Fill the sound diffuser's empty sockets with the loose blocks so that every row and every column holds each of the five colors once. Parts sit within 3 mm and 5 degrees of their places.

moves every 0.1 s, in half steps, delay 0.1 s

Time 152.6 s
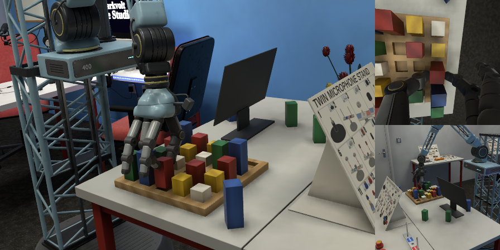C519 R476605494500599485437488423029t500472675i530596676m500524677r470596676e455438563

R499504504
R500504508
R499504511502500499500
R499504502506500500500
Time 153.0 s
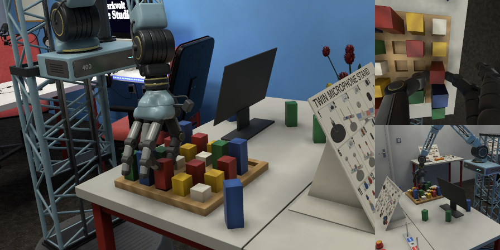C519 R476606496500599485437488423029t500472675i530596676m500524677r470596676e455439563

R500504494513500500500e479512473
R502510487517500501500
R502512485517500501500
R501510489513500500500
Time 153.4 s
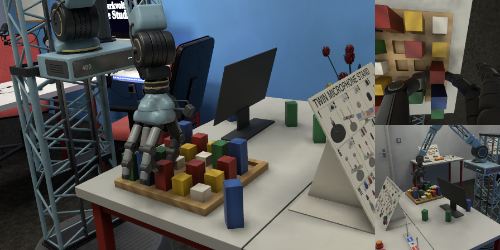C519 R476607494499600494437494423029t500472675i530596676m500524677r470596676e452441559

R500508492511500501500
hold
hold
hold
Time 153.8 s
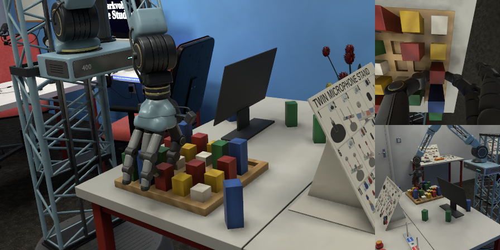C519 R476609493498600500437499422029t500472675i530596676m500524677r470596676e451444554

hold
Rt500516495i500499501m500474490r500499501
R500500500t500506499i500499500m500491498r500499500
Rt500499500i500500499m500500501r500500499
Ri500501500m500501500r500501500
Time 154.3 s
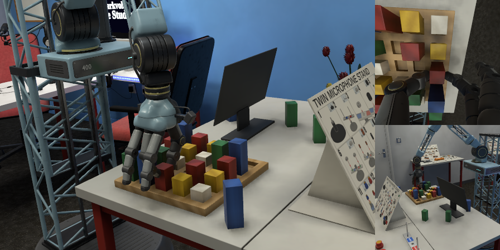C519 R476609493498600500437499422030t500471675i530595676m500525678r470595676e451444554

Ri500501500r500501500
Rt500499500m500500499
Rt500497499m500502499
Rt500496499m500504499
Rt500496500
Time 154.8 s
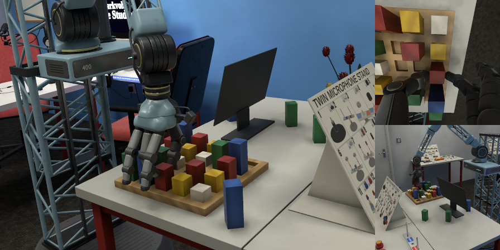C519 R476609493498600500437499422036t500468675i530596676m500528678r470596676e451444554

Rt500498500i500509495m500504500r500509495
R500496500t500499501i500517490r500517490
R500482500i500517490m500502501r500520488
R503466497500498500500t500497501i500516489m500504501r500519487
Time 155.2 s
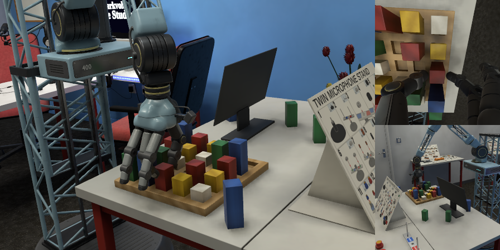C519 R476608493498600500437499422043t500466675i530607670m500532677r470607670e451444554

R519454480500488500500i500512491
R538448459500478500500t500497500i500510492r500508493
R554454444500470500500t500498500i500507495r500505496
R560464438500466500500i500504497
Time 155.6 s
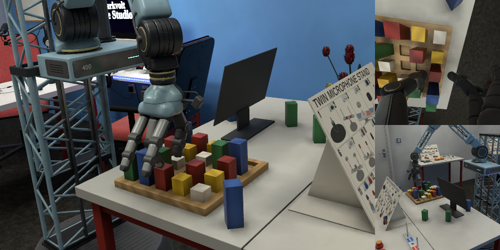C519 R482598487499600499446499416048t500463676i530621659m500535678r470622659e450441556

R562472435502466499500
R561478433501466498500
R562482435499464498500i500502498
R562486435499464498500
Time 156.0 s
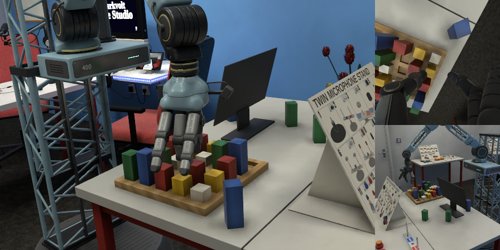C519 R495592473499600500470500405049t500462676i530622660m500535678r470625657e451447551

R564492435499464498500i500504496e508554458
R559500434499466498500e510562457
R555508441499470498500e516564462
R548514452499474498500i500504496e517562468
